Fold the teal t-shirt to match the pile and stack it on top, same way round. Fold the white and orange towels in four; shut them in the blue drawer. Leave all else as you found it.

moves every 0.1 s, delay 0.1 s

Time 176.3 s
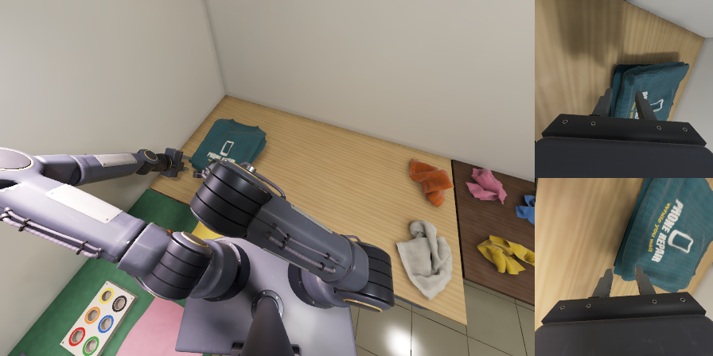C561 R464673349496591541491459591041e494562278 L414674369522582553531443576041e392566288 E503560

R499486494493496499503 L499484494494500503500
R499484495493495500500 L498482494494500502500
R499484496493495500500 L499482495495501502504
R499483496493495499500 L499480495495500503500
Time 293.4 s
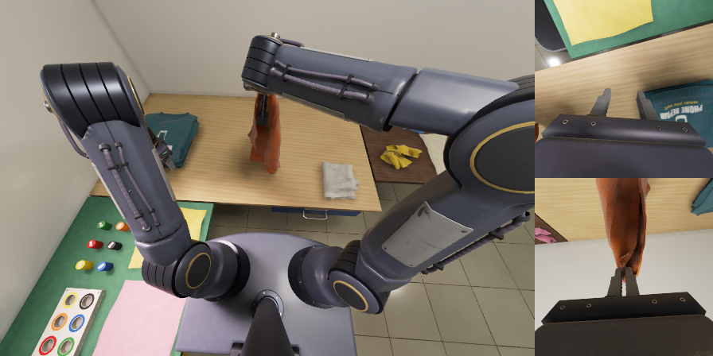C561 R507581375504564576400500505006e563531279 L405654352500600500407500537046e445544308 E503560

R501499498
hold
hold
hold
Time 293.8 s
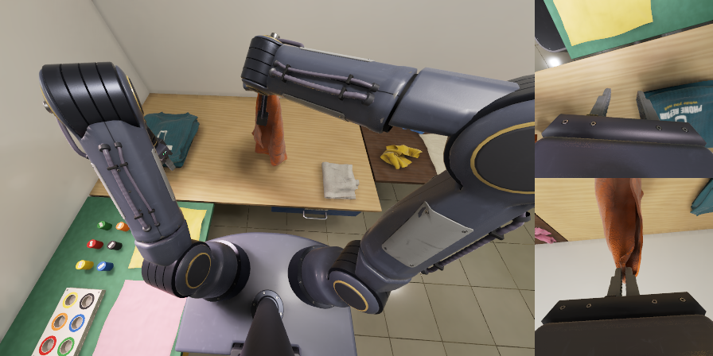C561 R507581375504564577400500505006e563531279 L404654352500600500407500537046e445544308 E503560

hold
hold
hold
hold
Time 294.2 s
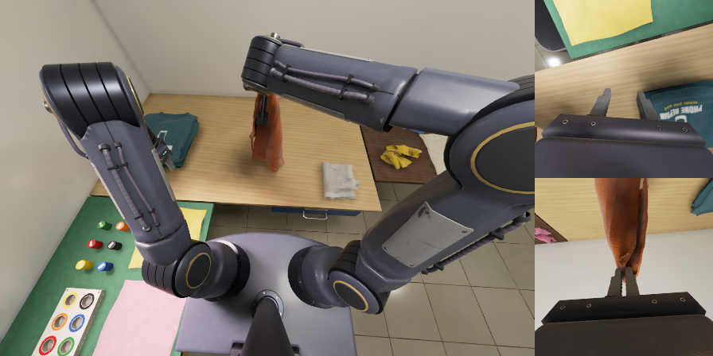C561 R507581375504564577400500505006e563531279 L404654352500600500407500537046e445544308 E503560

hold
hold
hold
hold
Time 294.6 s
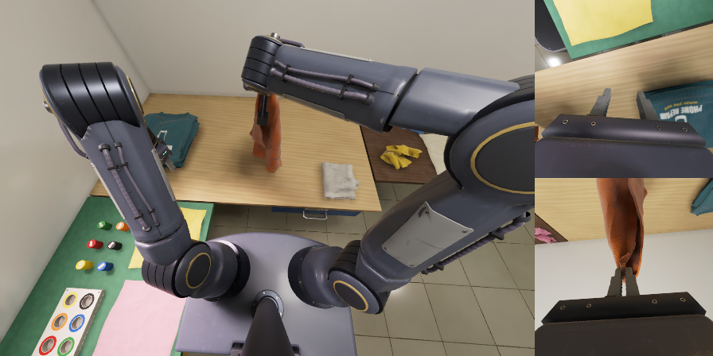C561 R507581375504564577400500505006e563531279 L404654352500600500407500537046e445544308 E503560

hold
hold
hold
hold
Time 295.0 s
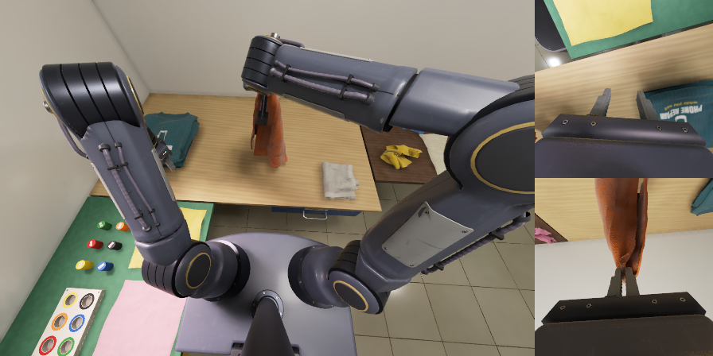C561 R507581375504564577400500505006e563531279 L404654352500600500407500537046e445544308 E503560

hold
hold
hold
hold
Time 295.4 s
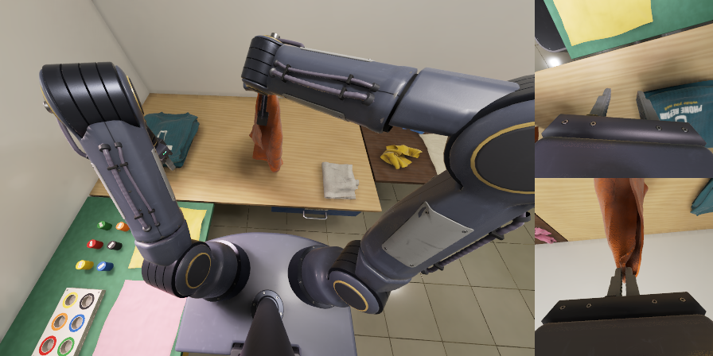C561 R507581375504564577400500505006e563531279 L404654352500600500407500537046e445544308 E503560

hold
hold
hold
hold
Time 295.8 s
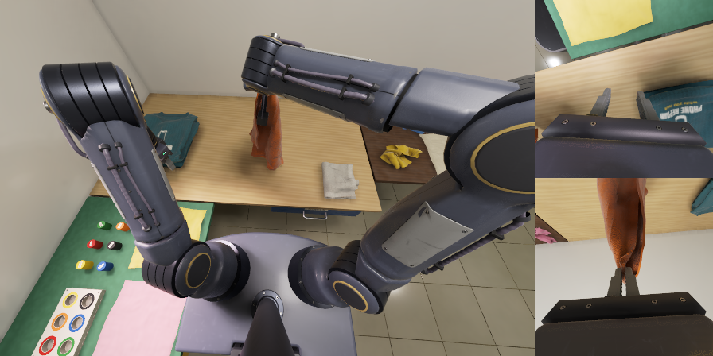C561 R507581375504564577400500505006e563531279 L404654352500600500407500537046e445544308 E503560

hold
hold
hold
hold
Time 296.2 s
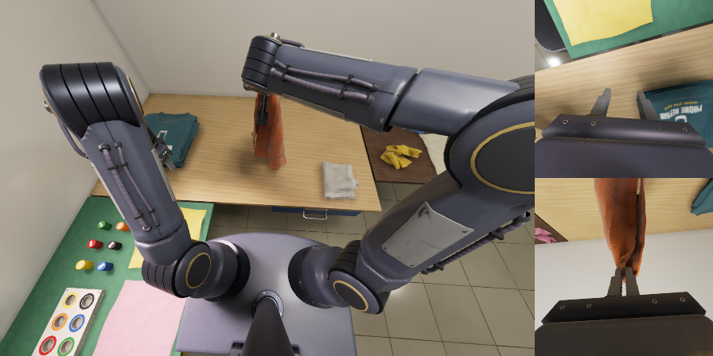C561 R507581375504564577400500505006e563531279 L404654352500600500407500537046e445544308 E503560

hold
hold
hold
hold
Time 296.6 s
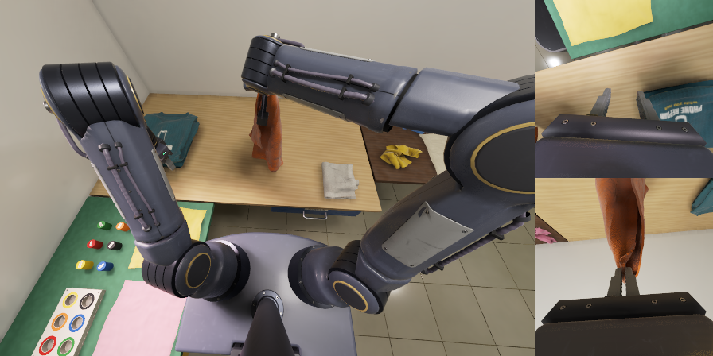C561 R507581375504564577400500505006e563531279 L404654352500600500407500537046e445544308 E503560

hold
hold
hold
hold
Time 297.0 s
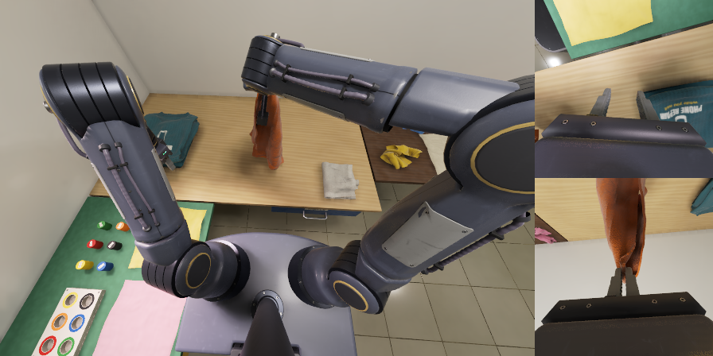C561 R507581375504564577400500505006e563531279 L404654352500600500407500537046e445544308 E503560

hold
hold
hold
hold
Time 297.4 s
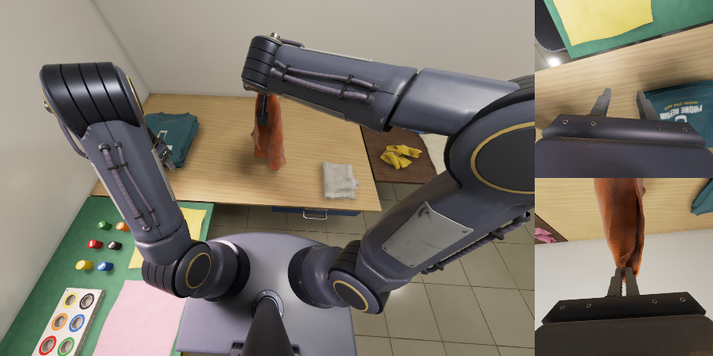C561 R507581375504564577400500505006e563531279 L404654352500600500407500537046e445544308 E503560

hold
hold
hold
hold
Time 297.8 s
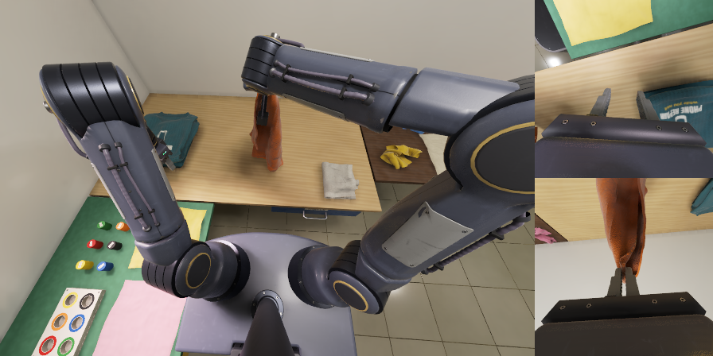C561 R507581375504564577400500505006e563531279 L404654352500600500407500537046e445544308 E503560

hold
hold
hold
R503500504500502500500 L518494501505500499500
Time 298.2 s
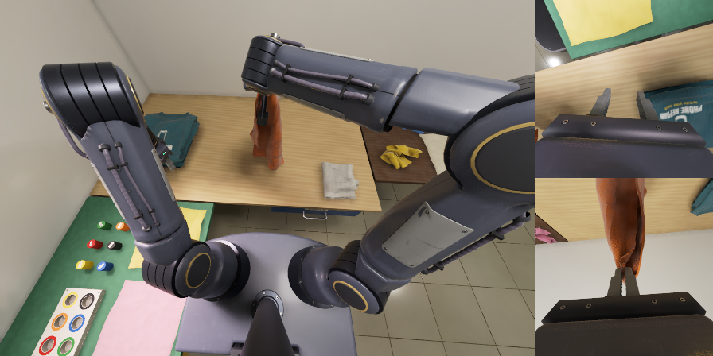C561 R507581375504564577400500505006e563531279 L404654352500600500407500537046e445544308 E503560

R505501509500505500500 L534489503509499498500
R506501511500506500500 L542486503512499497500
R506500510501506500500 L540487503512499497500
R506501510501506500500 L539488503512499496500
